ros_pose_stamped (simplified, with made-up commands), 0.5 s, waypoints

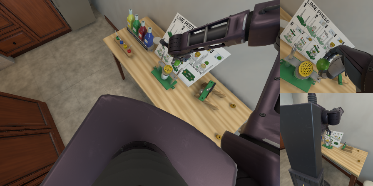R 500 -9 231, 0 0 -100, 89 -46 0, 37, tips 13 13 104, 20 63 105, 5 64 105, -9 35 49, -18 34 44. Base. Camera 98 23 682, 28 14 -95, 45 -89 0
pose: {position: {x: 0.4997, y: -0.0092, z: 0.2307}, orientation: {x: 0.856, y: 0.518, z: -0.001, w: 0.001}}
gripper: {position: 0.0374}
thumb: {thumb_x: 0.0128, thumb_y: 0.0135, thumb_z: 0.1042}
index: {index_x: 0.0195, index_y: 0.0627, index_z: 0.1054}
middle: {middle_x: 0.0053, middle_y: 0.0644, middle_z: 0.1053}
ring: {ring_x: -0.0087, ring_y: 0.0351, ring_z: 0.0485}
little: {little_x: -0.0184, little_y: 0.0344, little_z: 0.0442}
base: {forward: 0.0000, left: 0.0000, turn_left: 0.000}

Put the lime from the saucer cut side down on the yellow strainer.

pose: {position: {x: 0.5044, y: 0.0138, z: 0.1637}, orientation: {x: 0.824, y: 0.567, z: 0.001, w: 0.001}}
gripper: {position: 0.0236}
thumb: {thumb_x: 0.0132, thumb_y: 0.0215, thumb_z: 0.1032}
index: {index_x: 0.0199, index_y: 0.0603, index_z: 0.1045}
middle: {middle_x: 0.0053, middle_y: 0.0597, middle_z: 0.1043}
ring: {ring_x: -0.0088, ring_y: 0.0351, ring_z: 0.0490}
little: {little_x: -0.0178, little_y: 0.0340, little_z: 0.0455}
base: {forward: -0.0004, left: -0.0005, turn_left: 0.000}
